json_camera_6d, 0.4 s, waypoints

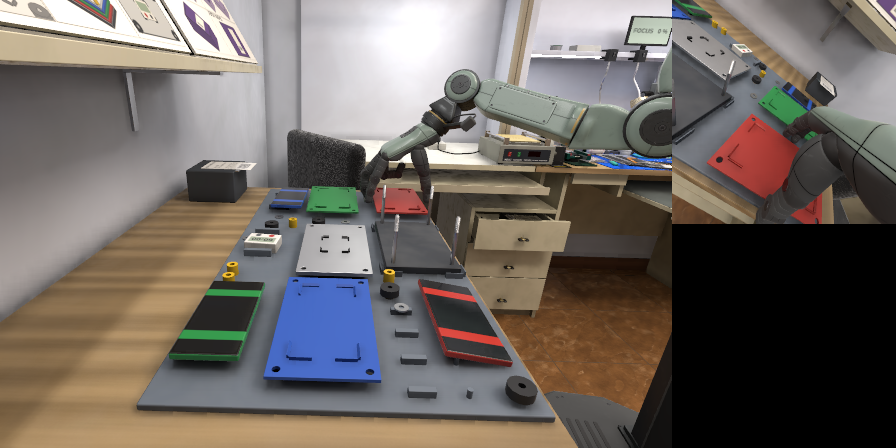R 141 -65 883, -3 93 36, -100 -3 0, 115, tips 19 -12 147, 30 124 149, 8 124 150, -13 49 80. Base. Camera 281, 3 -93 -36
{"arm": {"position": [0.141, -0.065, 0.883], "rotation": [-0.015, 0.361, -0.933, -0.999, -0.032, 0.003], "gripper": 0.115, "thumb": [0.019, -0.012, 0.147], "index": [0.030, 0.124, 0.149], "middle": [0.008, 0.124, 0.150], "ring": [-0.013, 0.049, 0.080]}, "base": [0.000, 0.000, 0.000]}

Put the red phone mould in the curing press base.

{"arm": {"position": [0.140, -0.064, 0.884], "rotation": [-0.015, 0.356, -0.934, -1.000, -0.027, 0.005], "gripper": 0.107, "thumb": [0.019, -0.005, 0.148], "index": [0.030, 0.118, 0.150], "middle": [0.008, 0.121, 0.150], "ring": [-0.013, 0.049, 0.080]}, "base": [0.000, 0.000, 0.000]}
